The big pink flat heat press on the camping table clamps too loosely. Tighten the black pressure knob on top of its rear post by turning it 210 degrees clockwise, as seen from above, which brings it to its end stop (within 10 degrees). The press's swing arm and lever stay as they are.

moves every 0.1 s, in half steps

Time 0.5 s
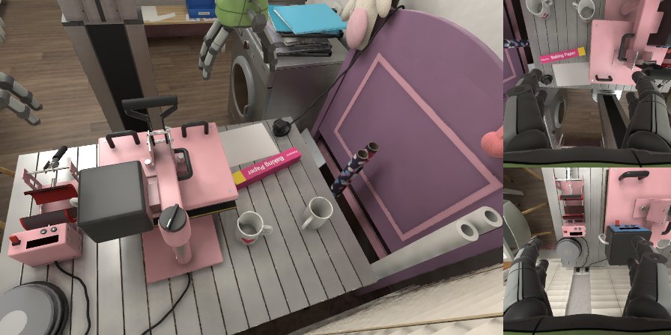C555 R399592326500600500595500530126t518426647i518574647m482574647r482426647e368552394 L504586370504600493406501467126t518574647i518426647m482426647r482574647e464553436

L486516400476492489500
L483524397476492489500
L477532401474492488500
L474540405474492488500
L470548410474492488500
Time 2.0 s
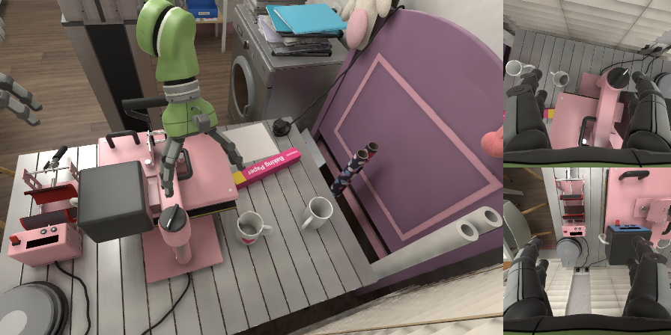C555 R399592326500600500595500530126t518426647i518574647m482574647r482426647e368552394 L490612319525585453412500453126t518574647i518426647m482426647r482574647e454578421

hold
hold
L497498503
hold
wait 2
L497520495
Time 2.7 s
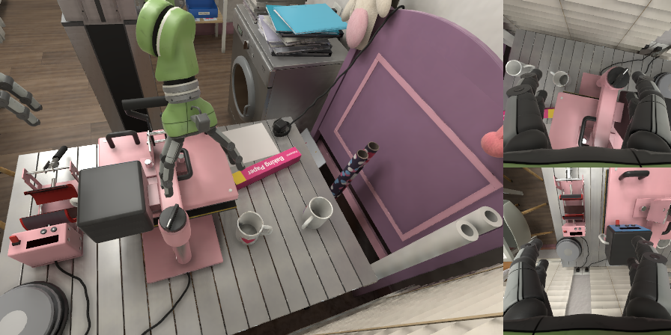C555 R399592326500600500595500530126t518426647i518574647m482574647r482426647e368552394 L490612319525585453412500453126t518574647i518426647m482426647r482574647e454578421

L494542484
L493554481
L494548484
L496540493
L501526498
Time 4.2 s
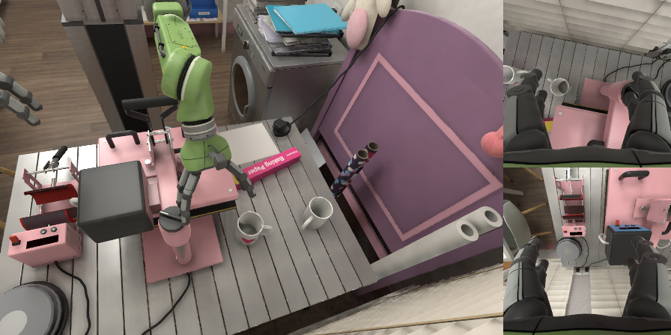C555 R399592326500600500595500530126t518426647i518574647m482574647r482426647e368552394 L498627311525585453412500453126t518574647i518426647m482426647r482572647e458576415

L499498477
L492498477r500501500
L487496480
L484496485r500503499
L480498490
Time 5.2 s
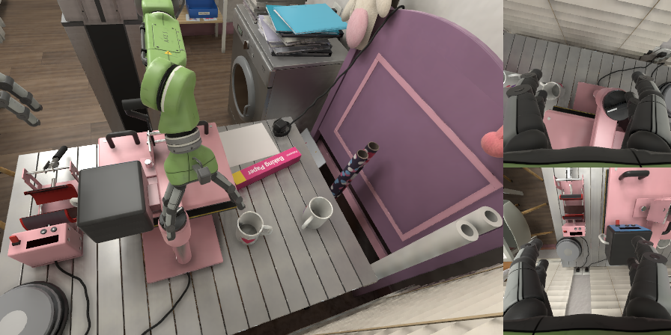C555 R399592326500600500595500530126t518426647i518574647m482574647r482426647e368552394 L492626304525585453412500453126t518574647i518426647m482426647r482572647e456570409

hold
Lr500505498
hold
Lr500506498
hold
L499492502r500506497
L504482499r500506497
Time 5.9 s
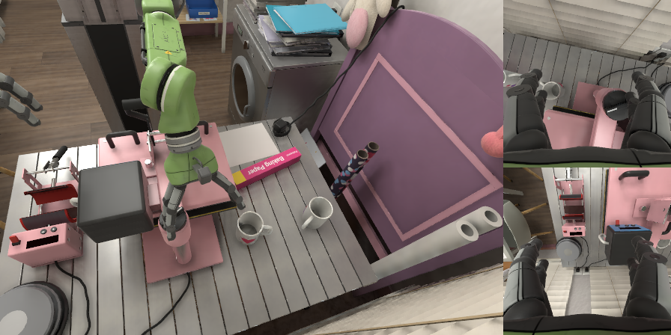C555 R399592326500600500595500530126t518426647i518574647m482574647r482426647e368552394 L492626304525585453412500452126t518574647i518426647m482426647r482575646e456569409

L503462503r500506497
L499446512r500499500
L494432527r500497502
L488430542r500496502
L484432554
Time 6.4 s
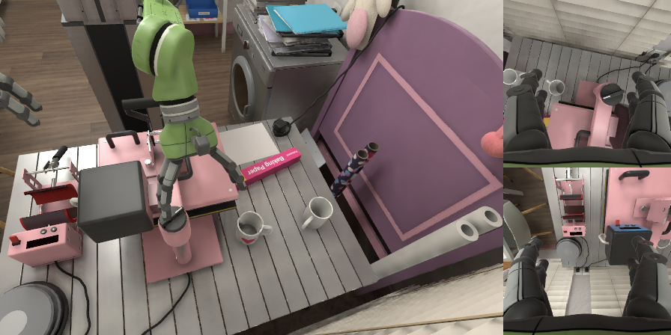C555 R399592326500600500595500530126t518426647i518574647m482574647r482426647e368552394 L491613308525584453412500453126t518574647i518426647m482426647r482575646e455569412

L482440559
L484452556
L486466546
L492482527
hold
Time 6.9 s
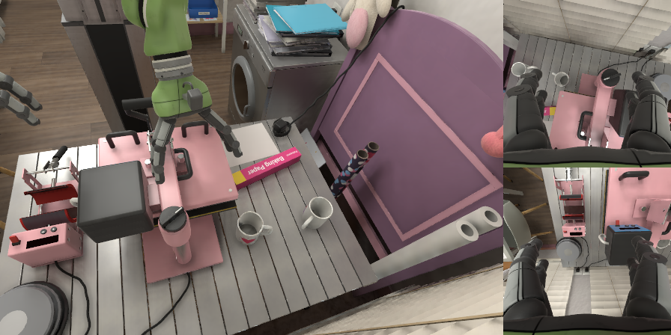C555 R399592326500600500595500530126t518426647i518574647m482574647r482426647e369552394 L488602320525584453412500453126t518574647i518426647m482426647r482574647e453573421

hold
hold
hold
hold
hold
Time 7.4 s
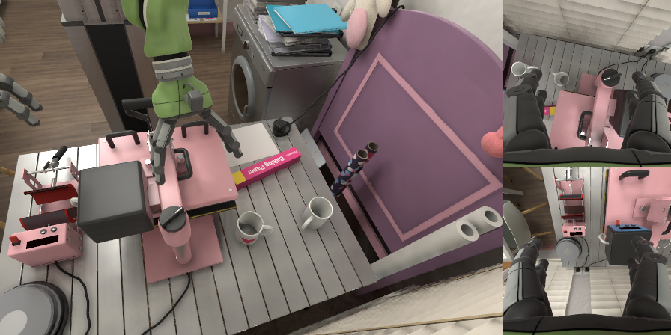C555 R399592326500600500595500530126t518426647i518574647m482574647r482426647e368552394 L488602319525585453412500453126t518574647i518426647m482426647r482574647e453573420

hold
hold
hold
hold
hold
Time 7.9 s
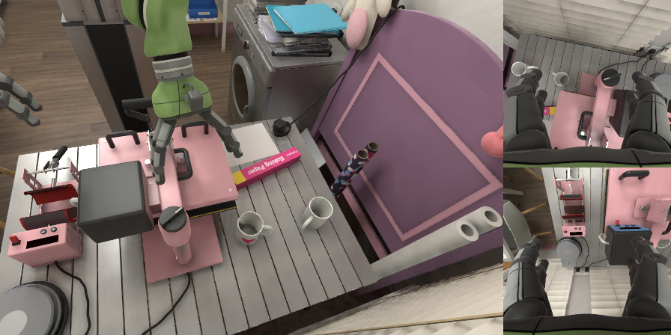C555 R399592326500600500595500530126t518426647i518574647m482574647r482426647e369552394 L488602319525585453412500453126t518574647i518426647m482426647r482574647e453572420

hold
hold
hold
hold
hold
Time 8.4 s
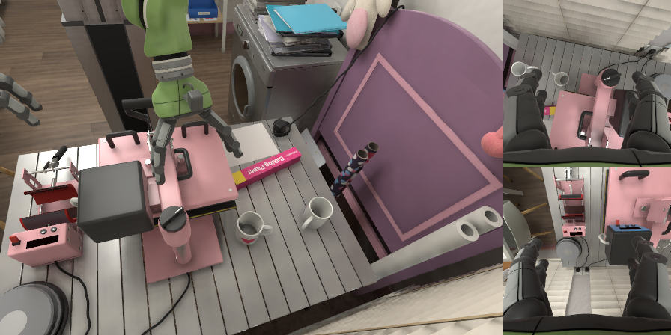C555 R399592326500600500595500530126t518426647i518574647m482574647r482426647e368552394 L488602319525585453412500453126t518574647i518426647m482426647r482574647e453573420

done
